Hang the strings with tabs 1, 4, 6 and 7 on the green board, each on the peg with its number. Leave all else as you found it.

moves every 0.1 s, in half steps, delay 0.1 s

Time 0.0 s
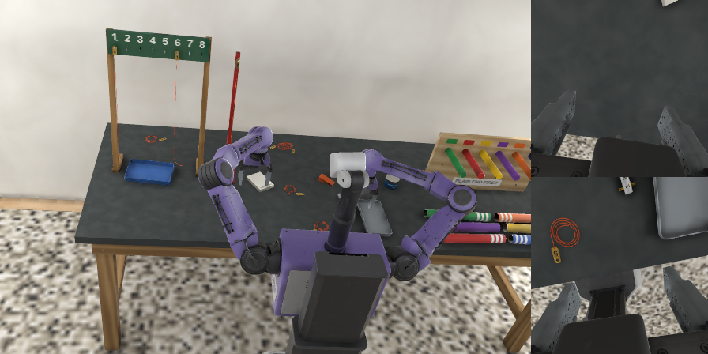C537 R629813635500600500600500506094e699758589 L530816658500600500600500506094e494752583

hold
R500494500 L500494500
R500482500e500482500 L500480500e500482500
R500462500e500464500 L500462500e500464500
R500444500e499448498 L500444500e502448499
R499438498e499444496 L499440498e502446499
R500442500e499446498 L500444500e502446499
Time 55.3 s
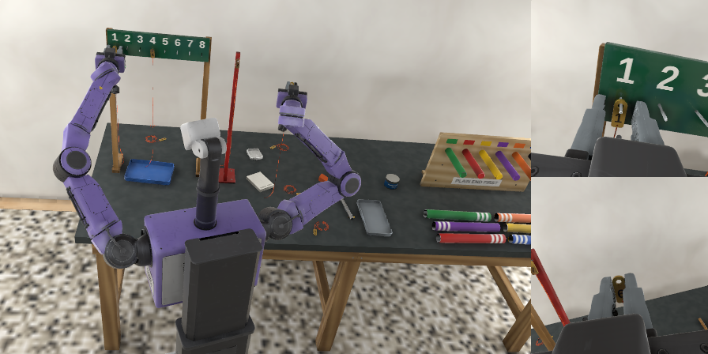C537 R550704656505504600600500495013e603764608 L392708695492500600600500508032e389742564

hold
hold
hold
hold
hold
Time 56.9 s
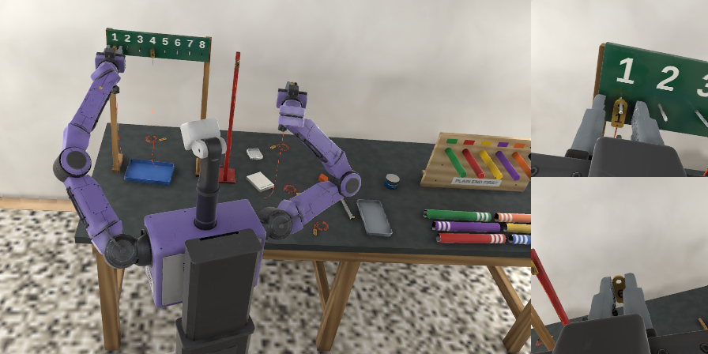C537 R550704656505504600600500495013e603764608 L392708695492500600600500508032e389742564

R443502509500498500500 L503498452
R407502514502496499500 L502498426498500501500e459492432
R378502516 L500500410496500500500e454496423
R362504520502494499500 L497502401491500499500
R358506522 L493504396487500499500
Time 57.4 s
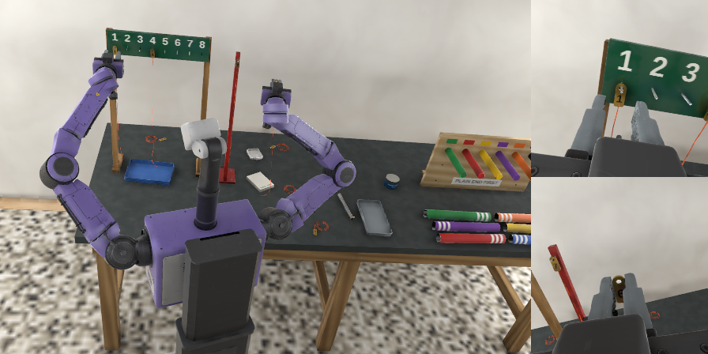C537 R537704658503503600600500497013e597757612 L393708684491501600600500509032e383740554

R361506523503494501500e417444536 L489506393484500497500
R362504520503494501500e408448535 L491504397482500498500
R360504521502492499500e404456534 L490504412485502499500
R358504522502494499500e399458528 L492502434487502499500
R359506523502494499500e396462524 L495502464
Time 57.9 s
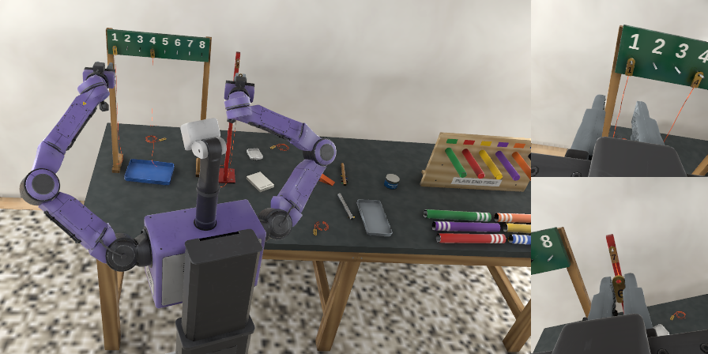C537 R503705664499502600600500501013e579744620 L391709660492511599600500508032e375742536

R359506523503494501500e394468519 L499502485496500500500
R361506523503492501500e392476515 L501500497
R363506522e388484510
R364504526504494499500e387490506
R366504531504494499500e389496501
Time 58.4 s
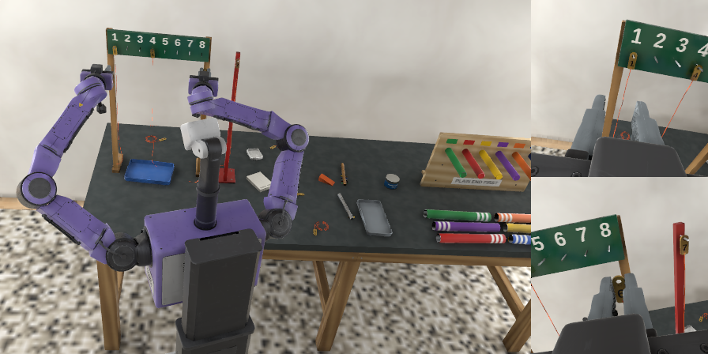C537 R472707669496502600600500504013e554737624 L390709657492514599600500508032e373743533

R383504547e401504499
R404504562503494501500e417512501
R435502576e439518504
R459500584e458518507
R480498576e472516506
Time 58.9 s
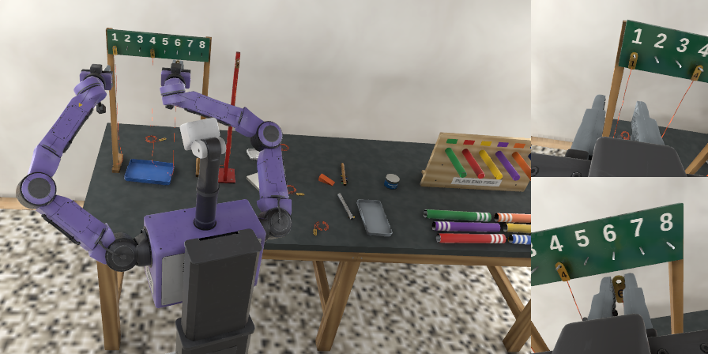C537 R449708681493500600600500507013e532738624 L390709657492514599600500508032e373743533

R492498563e485512506
R499496537e495508504
hold
hold
R503500501
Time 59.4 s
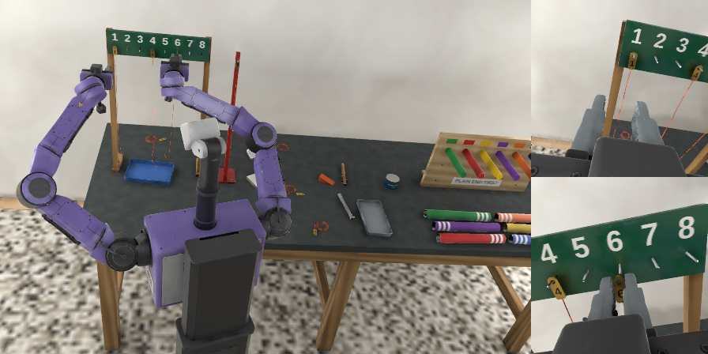C537 R447708691492500600600500508013e528740625 L390709657492514599600500508032e373743533

hold
hold
hold
hold
hold
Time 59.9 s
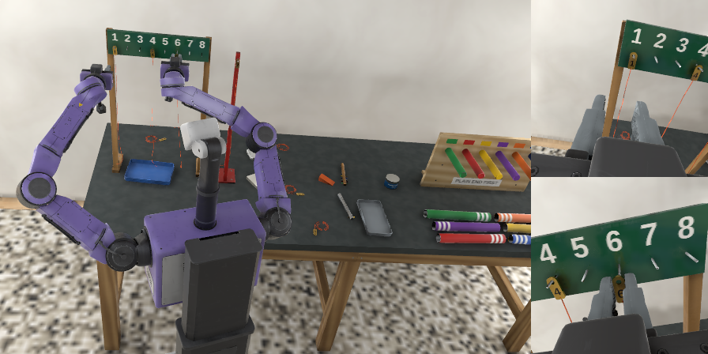C537 R448708691492500600600500508013e528740625 L390709657492514599600500508032e373743533

hold
hold
hold
hold
hold
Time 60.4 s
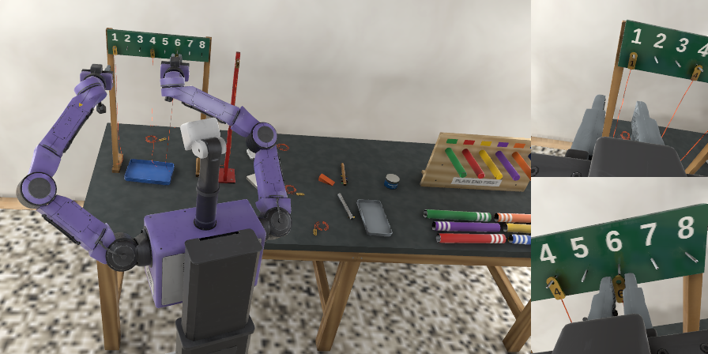C537 R448708691492500600600500508013e528740625 L390709657492514599600500508032e373743533

hold
hold
hold
hold
hold
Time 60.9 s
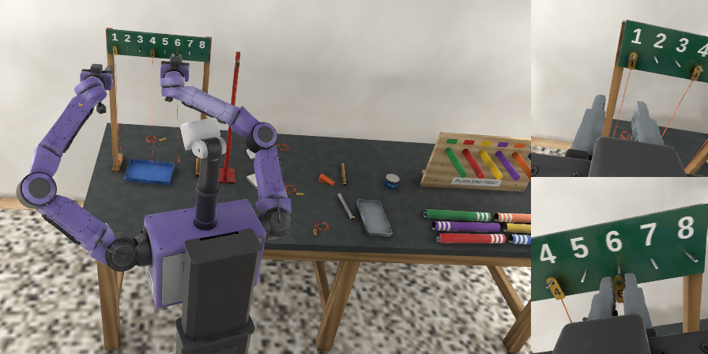C537 R448708691493500600600500507013e528740625 L390709657492514599600500508032e373743533

R501500502
R502500506
R502500510
R501500513
R501500513
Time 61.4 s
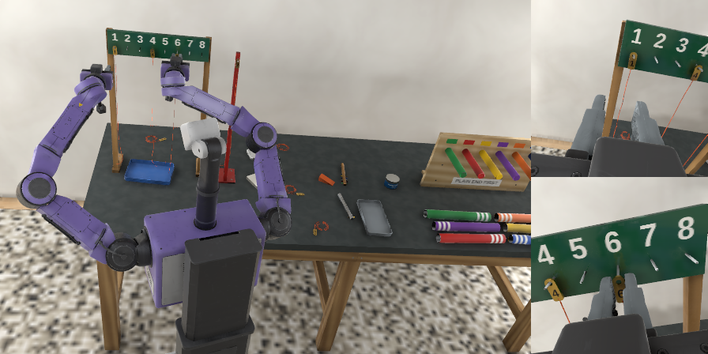C537 R448708692493500600600500507013e528740625 L390709657492514599600500508032e373743533

R501500513
R501500513
R499500513
R499500513
R499498513
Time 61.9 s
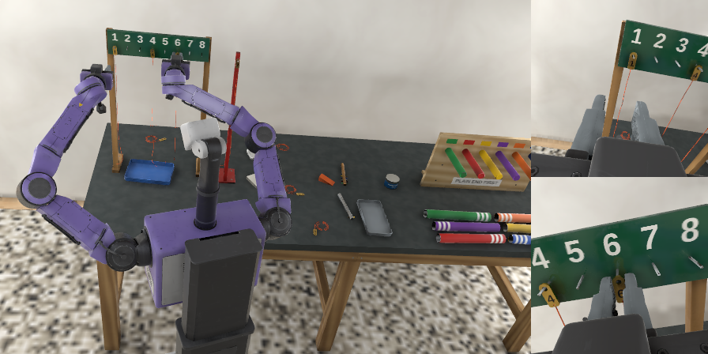C537 R448708695493500600600500507013e528741625 L390709657492514599600500508032e373743533

R499500513
R499500513
R500502511
R500500506
hold
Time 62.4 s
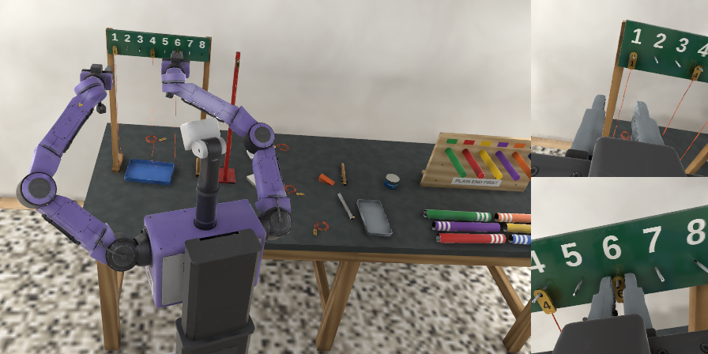C537 R447708698493500600600500507013e526741625 L390709657492514599600500508032e373743533

hold
hold
hold
R502500499500500500519
hold
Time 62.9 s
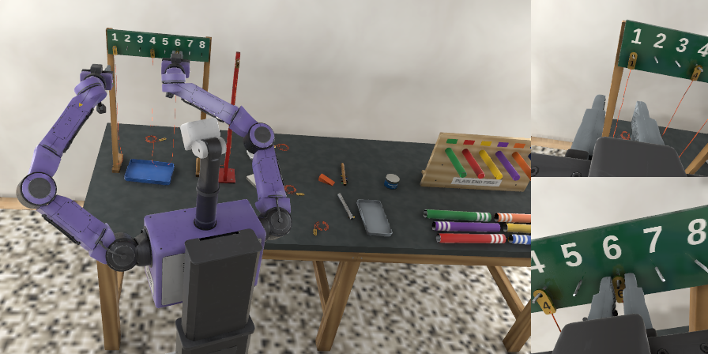C537 R447708698492500600600500508013e526741625 L390709657492514599600500508032e373743533

hold
hold
hold
hold
hold
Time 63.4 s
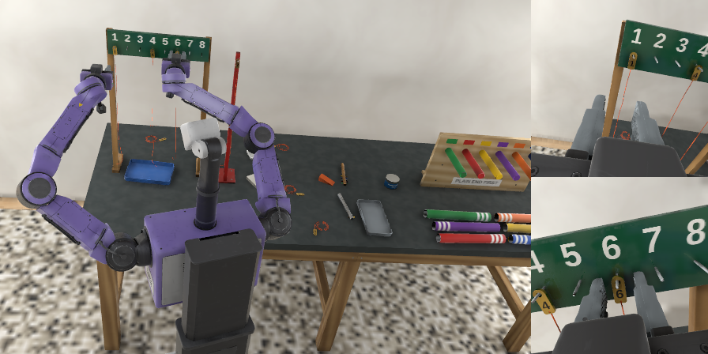C537 R448708698493500600600500507032e527741625 L390709657492514599600500508032e373743533

hold
hold
hold
hold
hold
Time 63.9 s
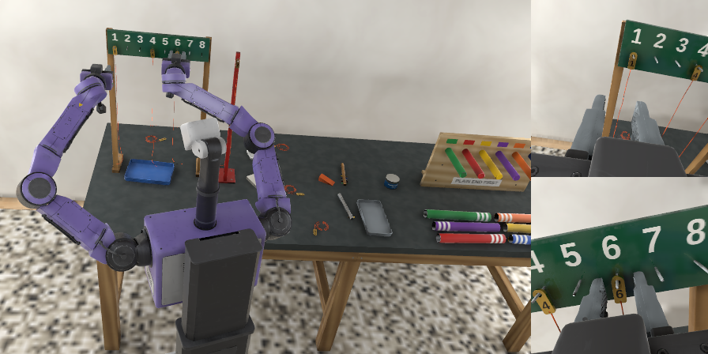C537 R448708698493500600600500507032e527741625 L390709657492514599600500508032e373743533

R502500476
R508500452e522496502
R525498431e543492505
R548498430e560492507
R583500449e590496511
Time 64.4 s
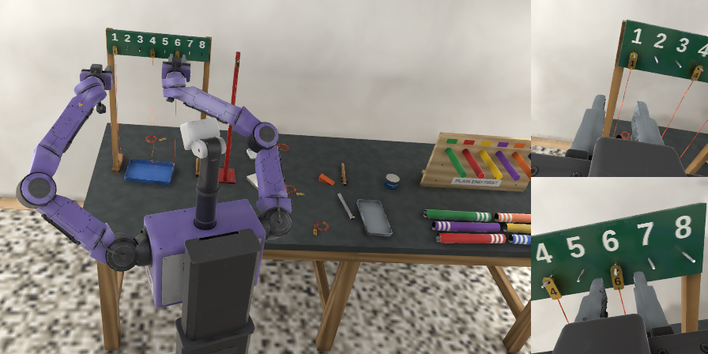C537 R450708690492500600600500508032e530740625 L390709657492514599600500508032e373743533

R613502472e614504512
R635502489498500501500e628514511
R642502496e630522504
R642502496e628530499
R638502497e621534493
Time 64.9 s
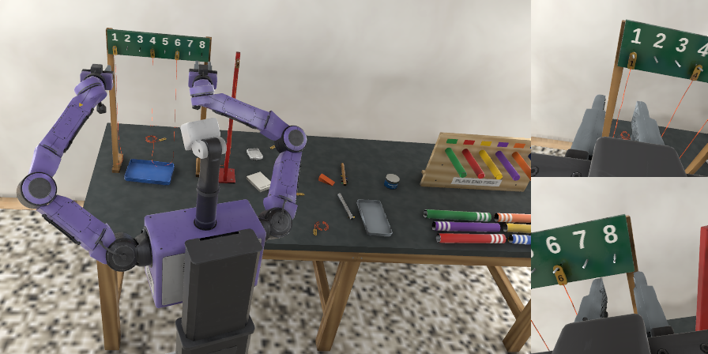C537 R475708685491499600600500509032e554742628 L390709657492514599600500508032e373743533

R631500502e611538488
R621502510e597540485
R599500512e573536485
R571502512
R539500507
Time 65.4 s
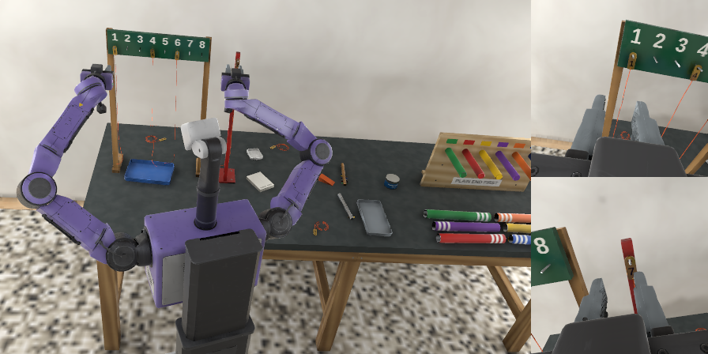C537 R501708685492500600600500508032e577750625 L391709657492514599600500508032e373743533

hold
hold
hold
hold
R497500516
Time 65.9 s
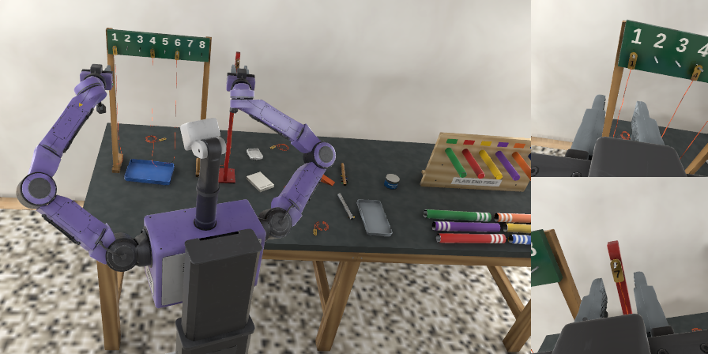C537 R504709686492500600600500508032e580752624 L390709657492514599600500508032e373743533

R493500533
R491500544
R490500547
R495500543
R497500537
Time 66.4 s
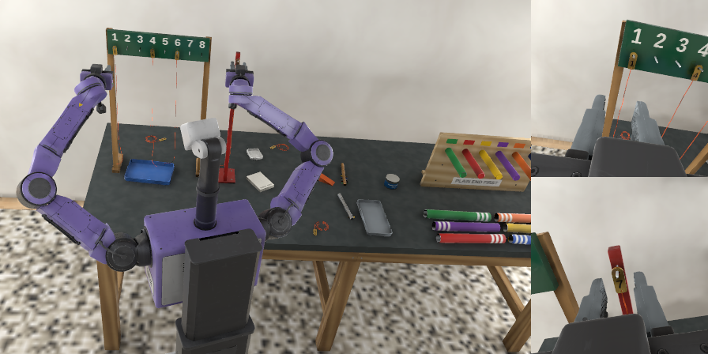C537 R503709693492500600600500508032e578752625 L390709657492514599600500508032e373743533

hold
R500500511
hold
hold
hold
R500500500500500500468
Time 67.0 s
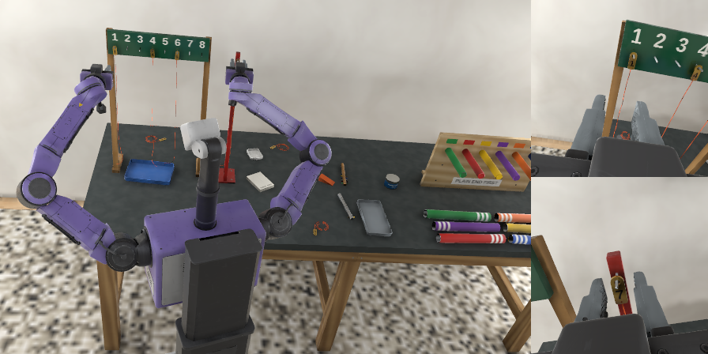C537 R503708697492500600600500508032e577752626 L390709657492514599600500508032e373743533

hold
hold
hold
R501498491
R501498480
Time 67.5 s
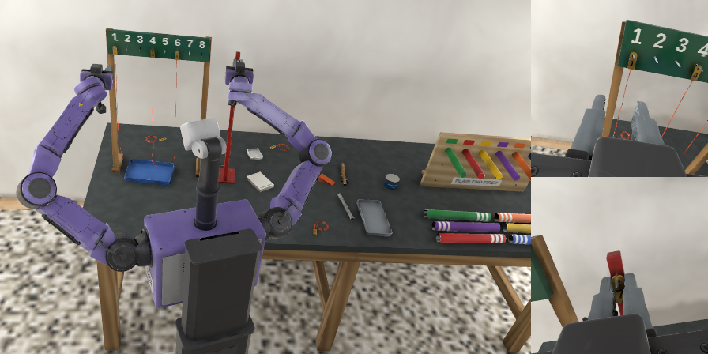C537 R502709697492500600600500508013e577752626 L390709657492514599600500508032e373743533

R503496463
R505498447e512500493
R493498432e504494494
R469500424
R435498435
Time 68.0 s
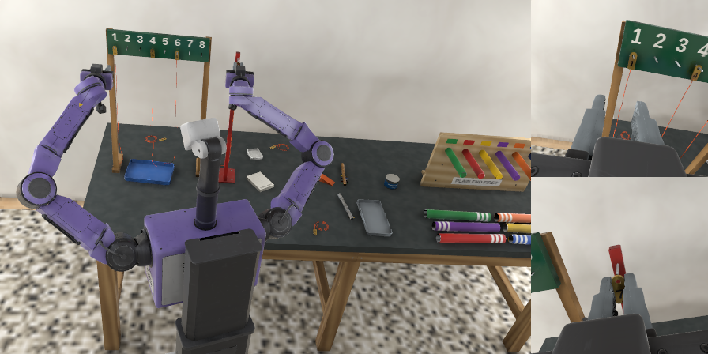C537 R503708689492500600600500508013e579751625 L390709657492514599600500508032e373743533

R402498460
R381500485e404458513
R372502501e392464513
R371502508e387472511
R374500511e386476505
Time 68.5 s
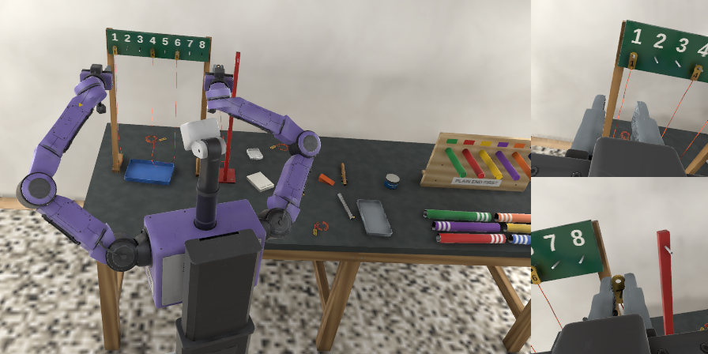C537 R483708681492501600600500508013e563743626 L390709657492514599600500508032e373743533

R388498521e396486501
R411498542e415498502
R443500558e441506503
R471500560e466510506
R491500544
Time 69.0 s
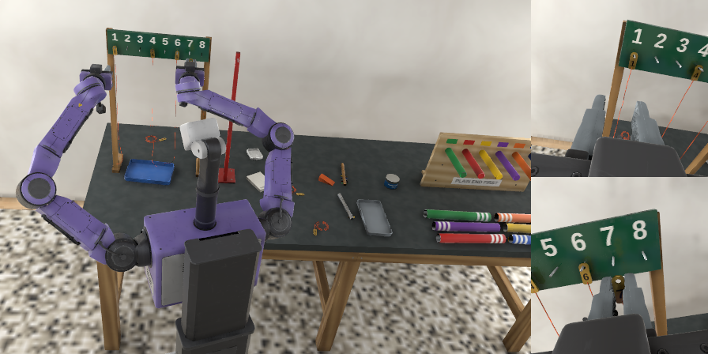C537 R460708687493501600600500507013e542740627 L390709657492514599600500508032e373743533

R500498523
hold
hold
hold
hold
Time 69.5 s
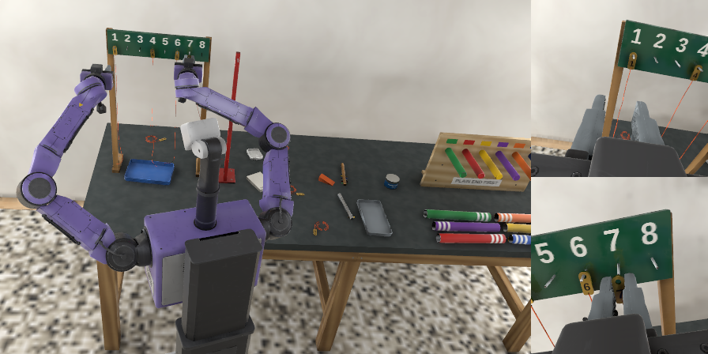C537 R459708693492500600600500508013e540741628 L390709657492514599600500508032e373743533

hold
hold
hold
hold
hold
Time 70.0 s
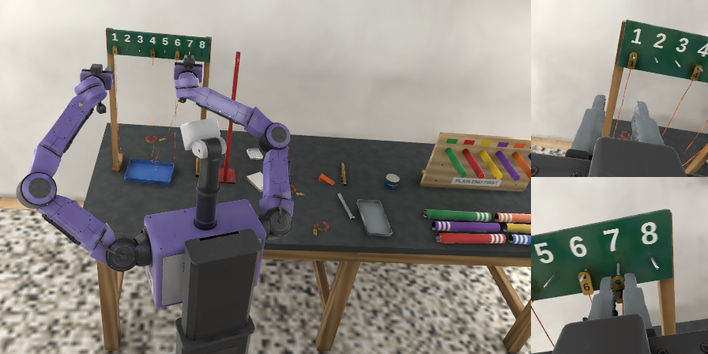C537 R459708693492500600600500508013e540741628 L390709657492514599600500508032e373743533

hold
hold
hold
R501500504
R501500508
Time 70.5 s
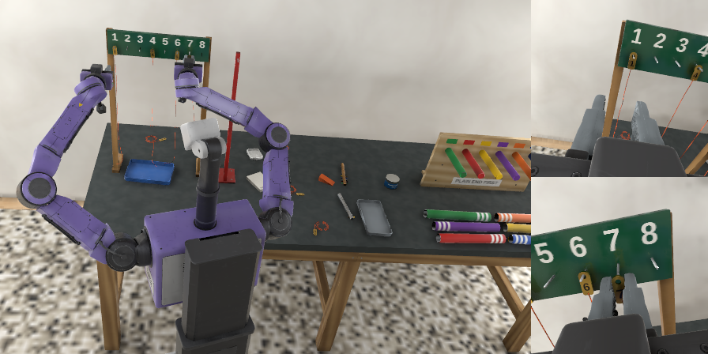C537 R459708693492500600600500508013e540741628 L390709657492514599600500508032e373743533

R501502513
R499502513
R499500513
R498500511
R499500513
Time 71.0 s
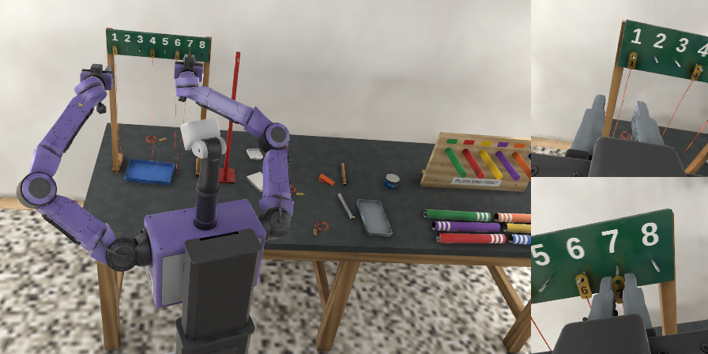C537 R459708695492500600600500508013e539741628 L390709657492514599600500508032e373743533

R499500513
R499500513
R499500513
R501500513
R501500513
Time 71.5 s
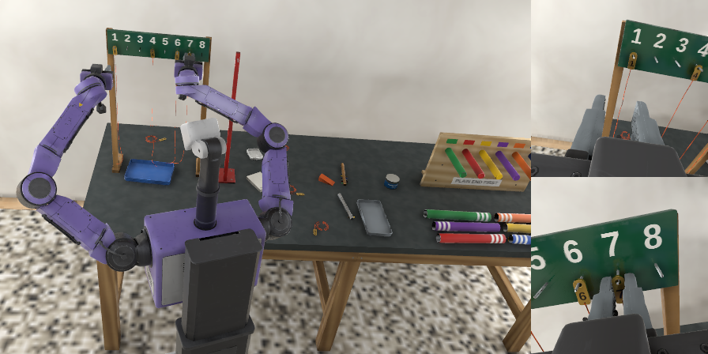C537 R458708698492500600600500508013e538742628 L390709657492514599600500508032e373743533

hold
R500500504
hold
hold
hold
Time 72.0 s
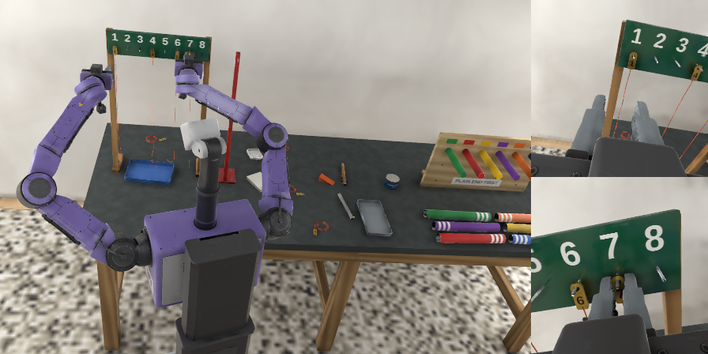C537 R458709700492500600600500508013e538742628 L390709657492514599600500508032e373743533

hold
R500500500500500500519
hold
hold
hold
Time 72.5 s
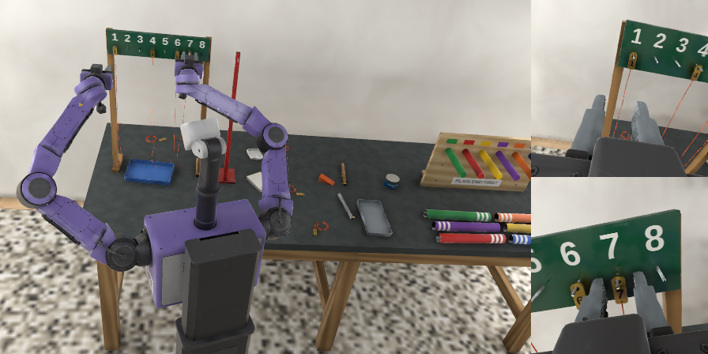C537 R458709700492500600600500508032e538742628 L390709657492514599600500508032e373743533

hold
hold
hold
hold
hold
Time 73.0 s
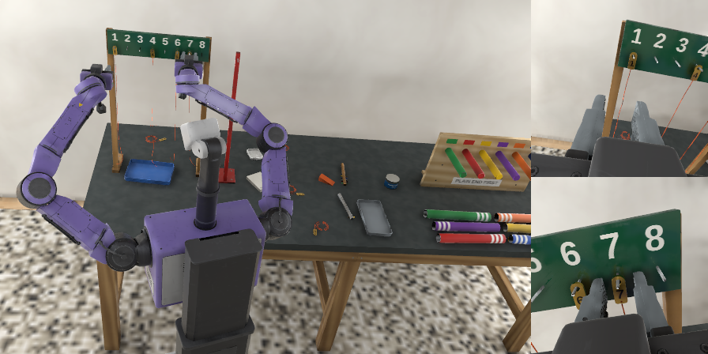C537 R458709700492500600600500508032e538742628 L390709657492514599600500508032e373743533

hold
R502498478
R504498454e515496499
R507498427e519492495
R508500414497500499500e519490493
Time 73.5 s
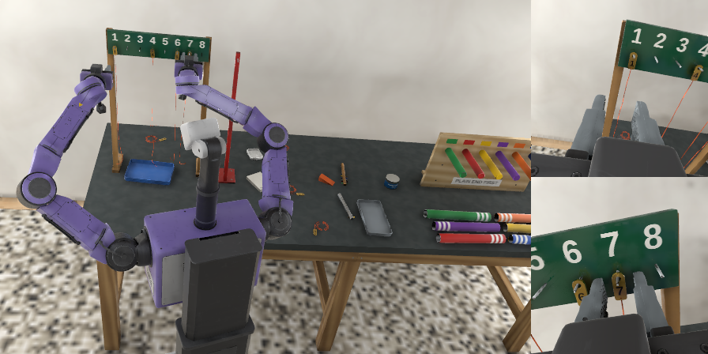C537 R458709697492500600600500508032e539741628 L390710658492514599600500508032e373743533

R510502402491500499500e516482485
R509504394487500499500e510476481
R509504389482500498500e505472474
R509504394482502498500e502470471
R507504412484502497500e498472473
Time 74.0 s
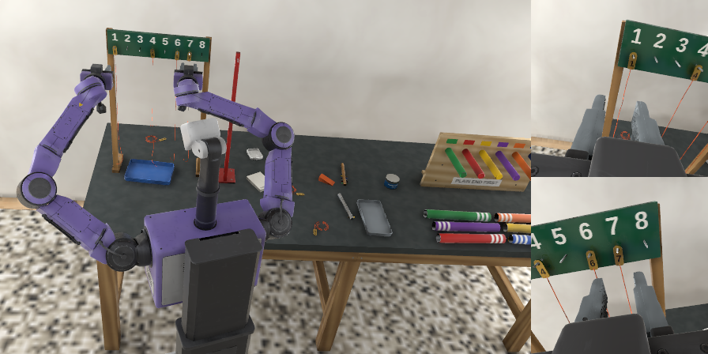C537 R460709676491506599600500509032e543738625 L390709657492514599600500508032e373743533

R503502435489502498500
R502502465
R501502487
R501502497498500501500
hold
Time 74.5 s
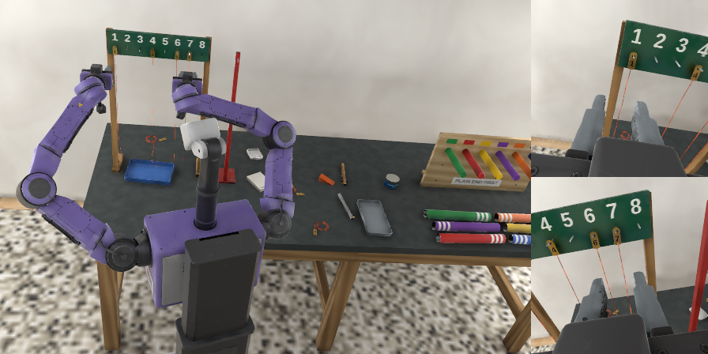C537 R461709663492513599600500508032e543733621 L390709657492514599600500508032e373743533

hold
hold
hold
hold
hold
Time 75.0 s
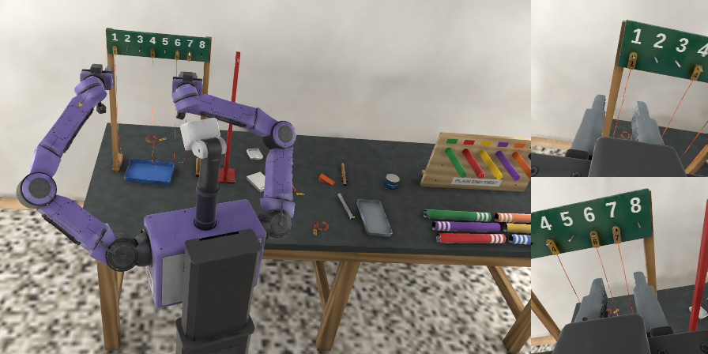C537 R461710663492514599600500508032e543733621 L390709657492514599600500508032e373743533

hold
hold
hold
hold
hold
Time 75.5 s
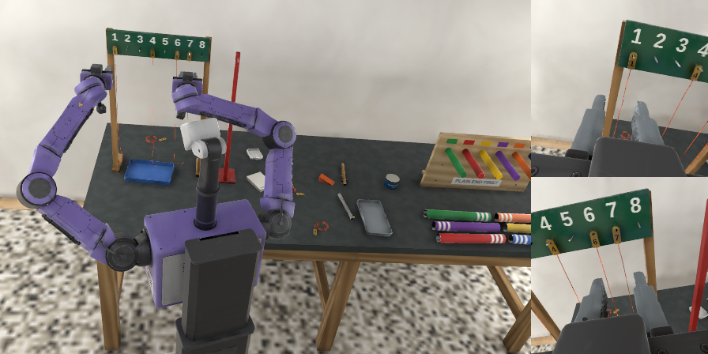C537 R461710663492514599600500508032e543733621 L390709657492514599600500508032e373743533

hold
hold
hold
hold
hold
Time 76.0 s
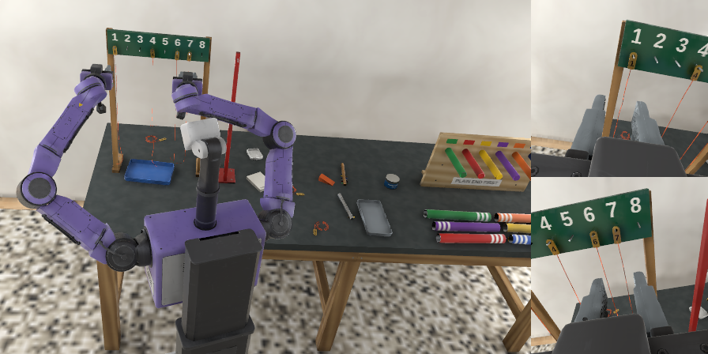C537 R461710663492514599600500508032e543733621 L390709657492514599600500508032e373743533

hold
hold
hold
hold
